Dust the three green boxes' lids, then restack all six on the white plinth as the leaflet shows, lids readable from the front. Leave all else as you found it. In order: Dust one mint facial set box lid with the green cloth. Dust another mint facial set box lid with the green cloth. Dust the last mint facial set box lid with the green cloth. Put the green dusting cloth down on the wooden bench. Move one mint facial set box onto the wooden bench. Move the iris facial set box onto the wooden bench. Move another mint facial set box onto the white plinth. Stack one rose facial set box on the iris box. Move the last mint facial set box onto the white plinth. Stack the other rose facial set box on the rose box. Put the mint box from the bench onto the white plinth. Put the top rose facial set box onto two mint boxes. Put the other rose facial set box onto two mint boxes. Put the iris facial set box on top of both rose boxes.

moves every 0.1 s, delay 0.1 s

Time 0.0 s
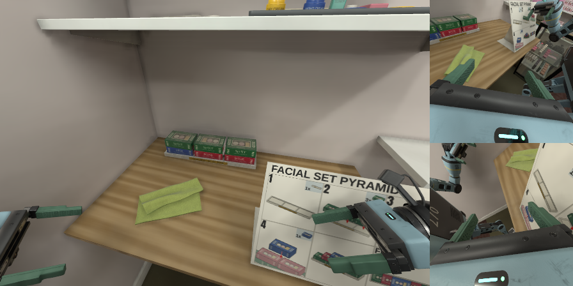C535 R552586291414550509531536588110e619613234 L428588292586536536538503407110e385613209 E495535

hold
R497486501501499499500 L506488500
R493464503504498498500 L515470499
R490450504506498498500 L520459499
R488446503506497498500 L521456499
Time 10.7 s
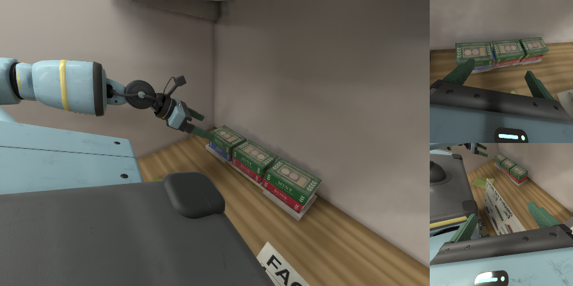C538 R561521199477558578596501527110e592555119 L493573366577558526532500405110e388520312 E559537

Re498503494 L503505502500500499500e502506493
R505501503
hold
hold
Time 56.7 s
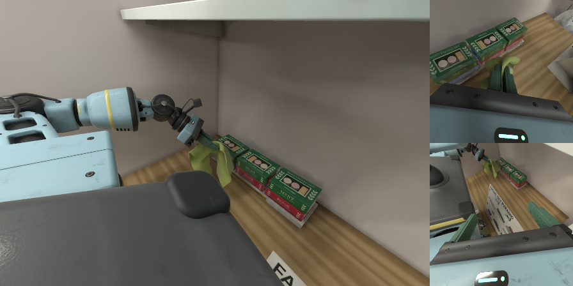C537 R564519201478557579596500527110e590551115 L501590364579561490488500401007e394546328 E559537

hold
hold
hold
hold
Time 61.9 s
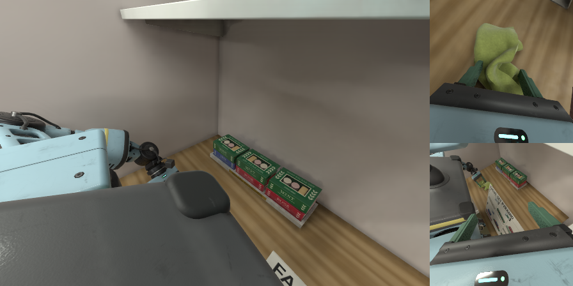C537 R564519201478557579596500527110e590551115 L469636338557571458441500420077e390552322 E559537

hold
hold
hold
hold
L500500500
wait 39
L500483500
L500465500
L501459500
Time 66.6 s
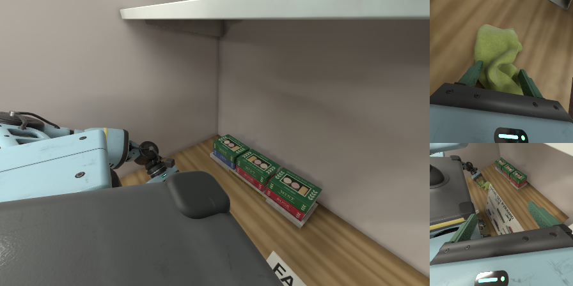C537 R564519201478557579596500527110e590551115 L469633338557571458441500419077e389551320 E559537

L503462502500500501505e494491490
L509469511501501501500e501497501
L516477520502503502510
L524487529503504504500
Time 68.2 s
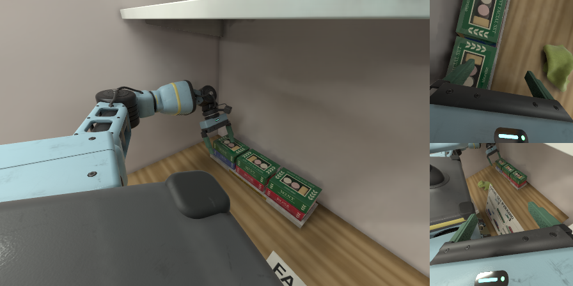C537 R564519201478557579596500527110e590551115 L509609389534587463427500432110e436551356 E559537

L520498525504503503500
L512498516
L505499508502501501500
L501500504
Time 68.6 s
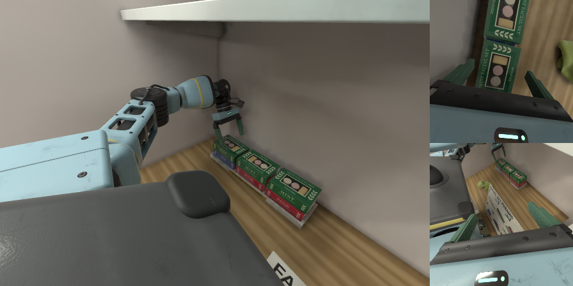C537 R564520201478557579596500527110e590551115 L518608401528590466424500435110e454552360 E559537

hold
hold
hold
L500512500
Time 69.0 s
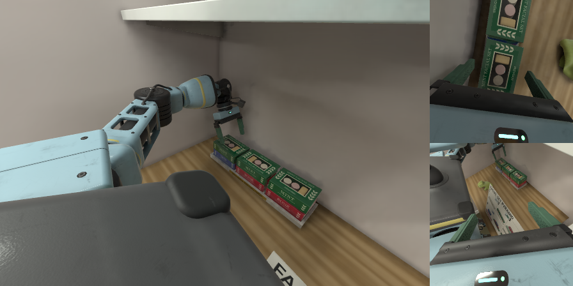C537 R565520201478557579596500527110e590551115 L518608402528590467423500436110e456552360 E559537

L499524499
L499528499
L500523500
L500521500500499499500
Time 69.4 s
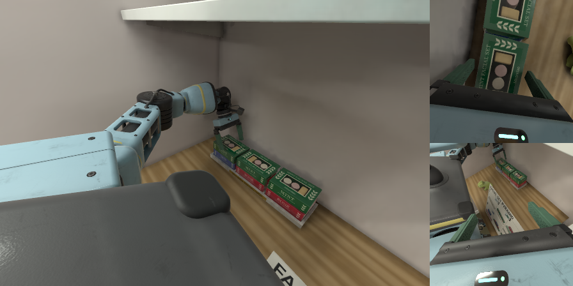C537 R565520201478557579596500527110e590551115 L518617401527590467423500436110e457554360 E559537

L500520500
L500513500500500500500
hold
hold
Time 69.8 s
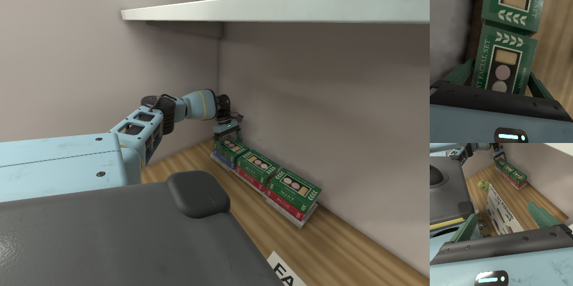C537 R564520201478557579596500527110e590551115 L518623401528590467423500436110e458558359 E559537

L500500500500500500474
hold
hold
hold
hold
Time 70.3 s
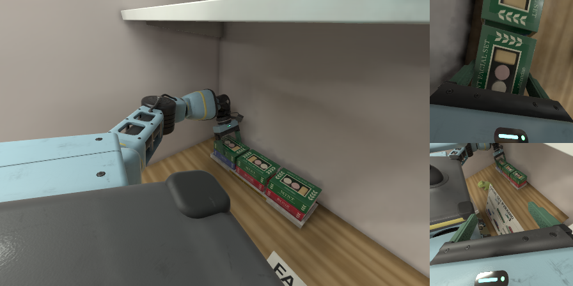C537 R565520201478557579596500527110e590551115 L518623402528590467423500436096e458558359 E559537

hold
L500481500
L499464499
L496461494500498500500
L492469486500495500500
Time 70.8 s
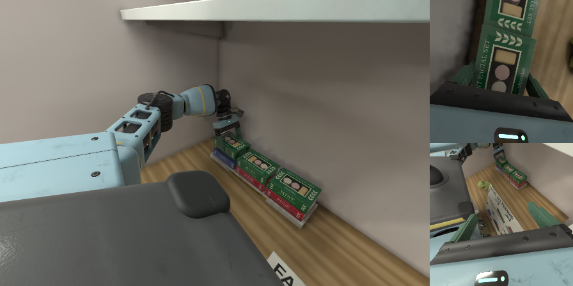C537 R564520201478557579596500527110e590551115 L518616401528590467423500436095e456555359 E559537

L487482476500491500500
L483493467500488500500
L480499460500486500500
L478500455499485500500
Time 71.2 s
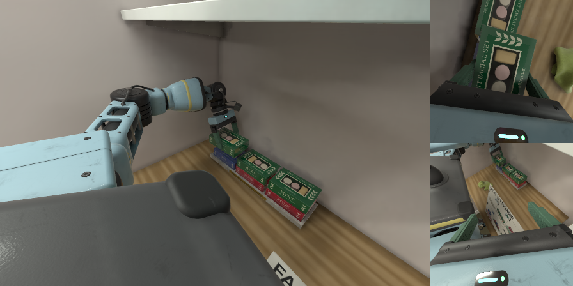C537 R565520201478557579596500527110e590551115 L513608392532590471432501427095e439551357 E559537

L477502453499484500500
L476503453499483500500e451498476
L480511462499486500500e464500479
R500500500 L488522476499492500500e479502488
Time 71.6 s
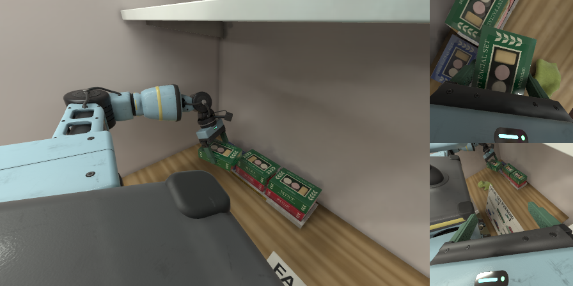C537 R564519201478557579596500527110e590551115 L504608372538590480452501413095e416549347 E559537

L495527488
L498526496500499500500
L499517499
L499506500
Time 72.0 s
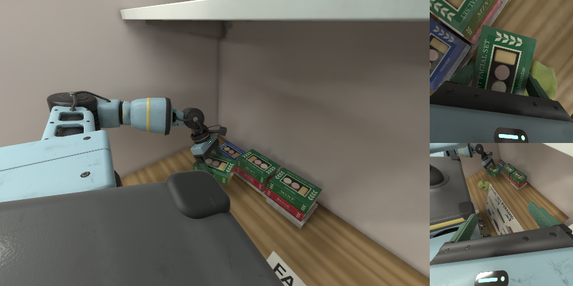C537 R564519201478557579596500527110e590551115 L501619365539590482458500409095e412550344 E559537

hold
hold
L500502500
L500513500
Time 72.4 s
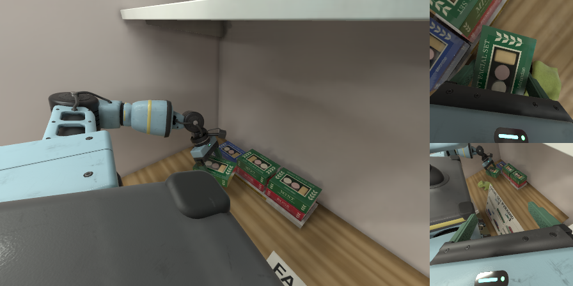C537 R564519201478557579596500527110e590551115 L501620365540590482458500409095e412550344 E559537

L500525500
L499531501
L499531501
L500525500
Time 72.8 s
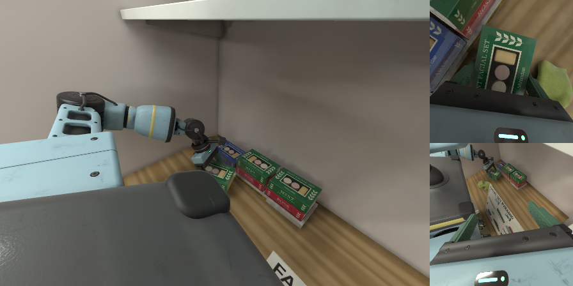C537 R564519201478557579596500527110e590551115 L501629365539590482458500409095e415550346 E559537

L500517499
L500507500
L499502500
hold
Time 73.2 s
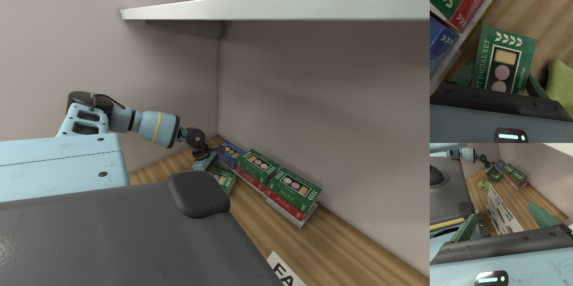C537 R564519201478557579596500527110e590551115 L501637365540590482458500409095e417551348 E559537

hold
L499502500500500500514
hold
L500501500
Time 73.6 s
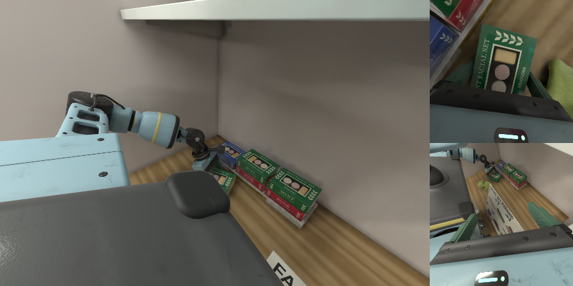C537 R564519201478557579596500527110e590551115 L501637365540590482458500409109e417551348 E559537

hold
hold
hold
L500483501
L501467502
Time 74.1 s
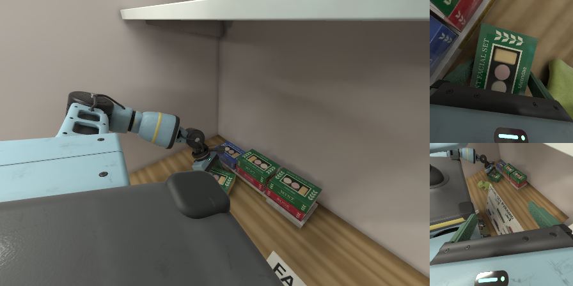C537 R564519201478557579596500527110e590551115 L501637365540590482458500409109e417551348 E559537

L505463509500503500500
L510467517500506500500
L515472528500509500500
L518478535500511501500
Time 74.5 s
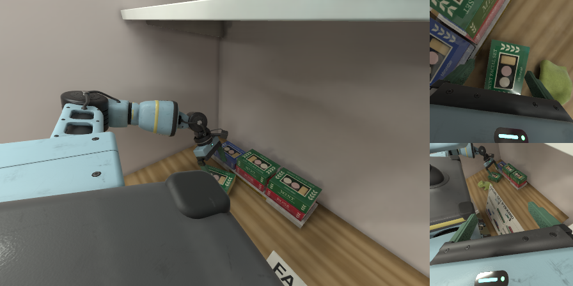C537 R564519201478557579596500527110e590551115 L503622371539590480453501412109e416550347 E559537

L520483538500512501500
L521489539499513500500
L520497538500513500500e547501516
L519504538500512500500e551501513
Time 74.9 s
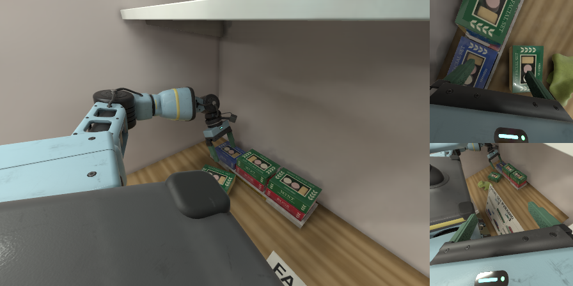C537 R564519201478557579596500527110e590551115 L512616387534590472438499422109e431552355 E559537

L517506534501510500500
L514508528501509500500
L509506518501506500500
L504504509
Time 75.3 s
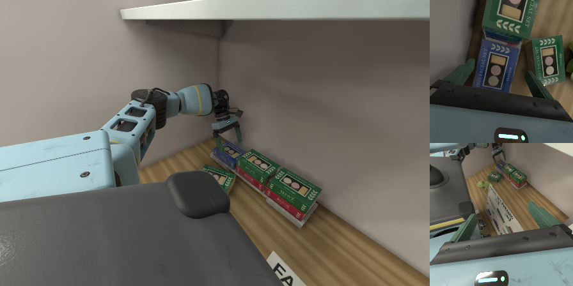C537 R564519201478557579596500527110e590551115 L518618401530590468426500432109e453553359 E559537

L501502504
L500500502500500500500
L500500501
hold
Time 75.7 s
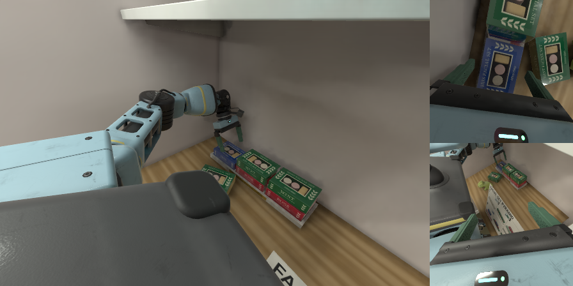C537 R564519201478557579596500527110e590551115 L519618402529590467426500433109e458554360 E559537

hold
hold
L500512499
L500524498
L500526499
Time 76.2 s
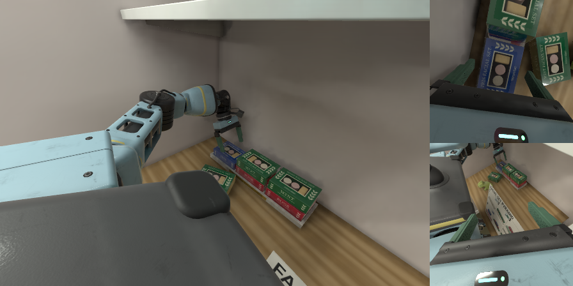C537 R564519201478557579596500527110e590551115 L519620402529590468426500433109e458555360 E559537

L500522500
L500521500
L499520500
L500513500
